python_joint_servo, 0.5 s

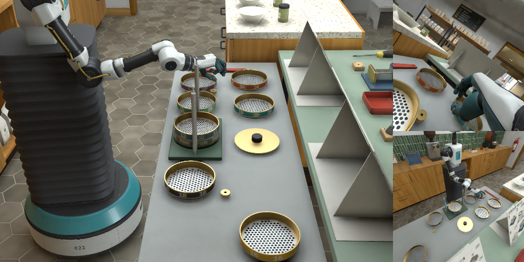R joints 21 -3 92 15 -40 -18, 644 -170 103, 55 12 -83, 81 17 56, 22, tips 15 28 124, 24 65 125, 6 65 125, -10 40 66, -22 39 60. Torso joints 328. Base. Camera 410 -1778 878, 7 84 -54, 99 -10 -2
arm.servo_j([0.361, -0.050, 1.598, 0.255, -0.700, -0.306])
arm.gripper.move(0.022)
arm.move_thumb(0.015, 0.028, 0.124)
arm.move_index(0.024, 0.065, 0.125)
arm.move_middle(0.006, 0.065, 0.125)
arm.move_ring(-0.010, 0.040, 0.066)
arm.move_little(-0.022, 0.039, 0.060)
torso.move(0.328)
base.move(0.000, 0.000, 0.000)

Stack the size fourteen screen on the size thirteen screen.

arm.servo_j([0.646, -0.069, 1.141, 0.632, -0.641, -0.725])
arm.move_ring(-0.010, 0.040, 0.065)
arm.move_little(-0.021, 0.039, 0.060)
